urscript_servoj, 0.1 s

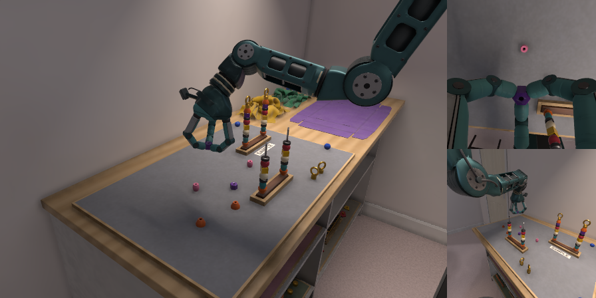R joints -13 15 88 34 -70 127, 508 168 151, 10 7 -99, -45 -89 -11, 15, tips 0 -16 136, 14 8 136, -14 8 136. Torso joints 836. Base. Camera 52 737 510, 52 -73 -44, -81 -59 2
servoj([-0.2349, 0.2553, 1.5358, 0.5874, -1.2245, 2.2142])
rq_move(229)
set_thumb([0.000, -0.016, 0.136])
set_index([0.014, 0.008, 0.136])
set_middle([-0.014, 0.008, 0.136])
set_torso([0.836])
set_base([0.000, 0.000, 0.0000])

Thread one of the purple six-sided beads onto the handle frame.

servoj([-0.1930, 0.1788, 1.7166, 0.6298, -1.3760, 2.1771])
rq_move(255)
set_thumb([0.000, -0.014, 0.134])
set_index([0.011, 0.007, 0.134])
set_middle([-0.010, 0.006, 0.134])
